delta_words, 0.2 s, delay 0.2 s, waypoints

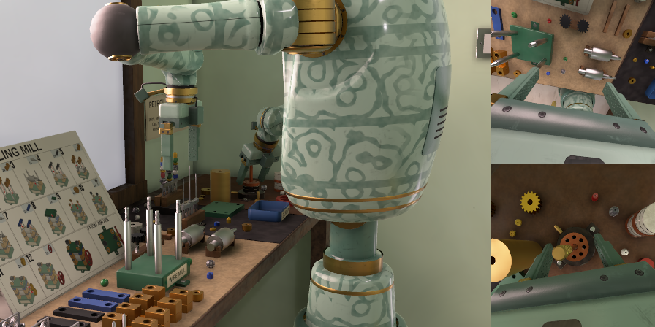R 19 434 2040, -29 87 40, 81 -1 59, 69. L -134 270 1459, -1 100 0, 35 1 93, 110. Base. Camera 491, 0 19 98, 100 -1 0

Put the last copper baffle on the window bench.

R away 1 tipaway 0 close 28 L right 0 tipaway 0 B500501500
